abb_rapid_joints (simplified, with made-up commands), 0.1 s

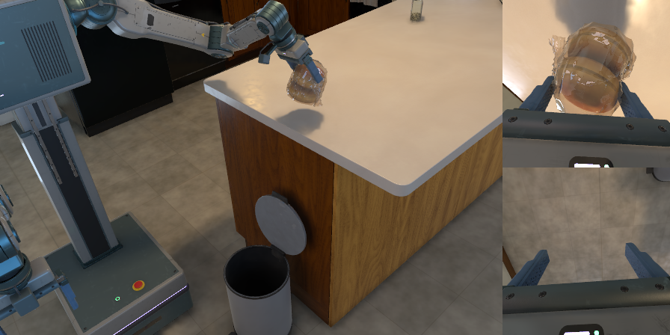R joints 48 0 68 0 -116 0, 725 -239 933, 0 0 -100, 0 100 0, 110. L joints 21 60 101 35 -106 82, 535 647 1046, 20 44 -88, -98 16 -15, 86. Torso joints 765. Camera 1357 -173 1590, -65 46 -60, 63 77 -9
T_ROB_R: MoveAbsJ [48.1,0.1,67.7,0.1,-115.6,0.0], v10, fine, tool0;
T_ROB_R: g_MoveTo 110.0;
T_ROB_L: MoveAbsJ [21.5,59.7,100.5,34.7,-106.0,82.4], v10, fine, tool0;
T_ROB_L: g_MoveTo 86.3;
Set_torso [764.6];

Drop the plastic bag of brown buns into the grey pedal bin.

T_ROB_R: MoveAbsJ [48.0,0.1,67.8,0.1,-115.6,0.0], v10, fine, tool0;
T_ROB_L: MoveAbsJ [26.5,50.1,103.6,29.9,-109.3,77.2], v400, fine, tool0;
T_ROB_L: g_MoveTo 84.6;
